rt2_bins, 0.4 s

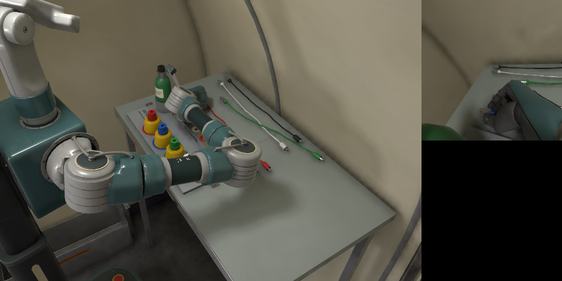R 577 170 13, 15 72 -68, 98 -20 0, 4, tips 17 33 125, 16 60 126, 6 43 74, -10 40 67, -21 39 60. Base. Camera -93 -688 794, 50 55 -67, 74 -67 0

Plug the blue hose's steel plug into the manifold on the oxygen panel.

0 128 128 140 128 128 129 255 131 149 118 132 109 118 128 128 125 128 128 125 127 128 127 128 128 128
